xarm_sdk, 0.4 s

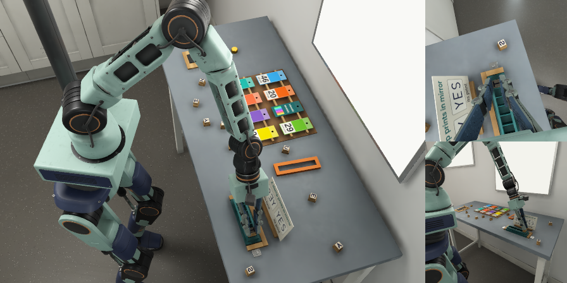R 483 -117 67, 16 -38 -91, -91 -41 1, 17. Base. Camera 448 -629 1199, -9 57 -82, 99 14 0
arm.set_servo_cartesian([483.3, -117.4, 66.6, 179.5, -24.3, -65.8])
arm.set_gripper_position(104)
base.move(0.0, 0.0, 0.0)

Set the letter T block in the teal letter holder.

arm.set_servo_cartesian([483.4, -117.4, 54.9, 179.6, -24.3, -65.8])
arm.set_gripper_position(70)
base.move(-0.2, 0.0, 0.0)
